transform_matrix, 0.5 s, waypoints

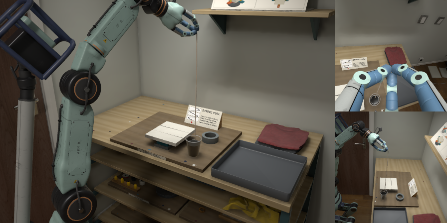R 500 -139 1355, 80 -33 -50, -49 -84 -23, 1, tips 0 -8 149, 8 4 149, -6 5 148. Base. Camera -489 -724 1489, 75 54 -37, 58 -82 -2
matrix: 0.345 -0.489 0.801 0.500 -0.426 -0.842 -0.330 -0.139 0.836 -0.228 -0.499 1.355; gripper: 0.001; thumb: 0.000 -0.008 0.149; index: 0.008 0.004 0.149; middle: -0.006 0.005 0.148
base: 0.000 0.000 0.000

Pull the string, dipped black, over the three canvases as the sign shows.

gripper: 0.000; thumb: 0.000 0.002 0.144; index: -0.004 -0.003 0.143; middle: 0.003 -0.002 0.142
